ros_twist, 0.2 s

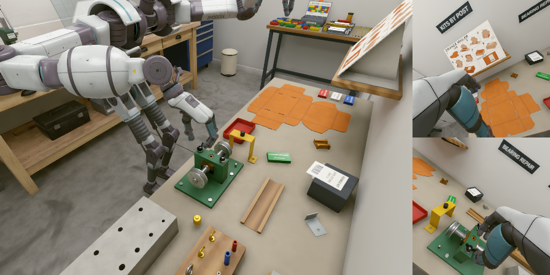R 608 -477 174, 1 0 -100, 100 -6 1, 40, tips 21 28 153, 34 88 155, 9 89 154. L 659 164 462, 0 0 -100, -100 0 0, 119, tips 22 14 152, 30 -130 154, 6 -130 154. Base. Camera 876 -1007 656, -32 71 -63, 91 42 0

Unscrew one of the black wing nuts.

right_twist: {linear: {x: -0.019, y: 0.045, z: 0.003}, angular: {x: -0.01, y: 0.01, z: -0.30}}
right_gripper: {position: 0.040}
right_thumb: {thumb_x: 0.000, thumb_y: 0.000, thumb_z: 0.000}
right_index: {index_x: 0.000, index_y: 0.000, index_z: 0.000}
right_middle: {middle_x: 0.000, middle_y: 0.000, middle_z: 0.000}
left_twist: {linear: {x: 0.000, y: 0.000, z: 0.000}, angular: {x: 0.00, y: 0.00, z: 0.00}}
left_gripper: {position: 0.119}
left_thumb: {thumb_x: 0.000, thumb_y: 0.000, thumb_z: 0.000}
left_index: {index_x: 0.000, index_y: 0.000, index_z: 0.000}
left_middle: {middle_x: 0.000, middle_y: 0.000, middle_z: 0.000}
cmd_vel: {linear: {x: 0.000, y: 0.000}, angular: {z: 0.00}}
